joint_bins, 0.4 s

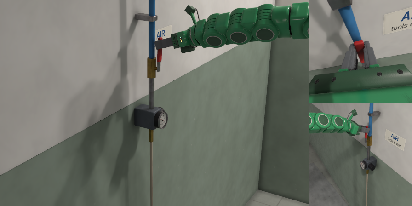R joints -5 4 -15 21 -6 4 -138, 801 205 1322, 94 -1 -34, -3 -100 -7, 20. Camera -24 1705 1769, 46 -81 -36, -87 -49 1

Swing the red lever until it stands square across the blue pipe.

119 127 147 135 135 116 139 0
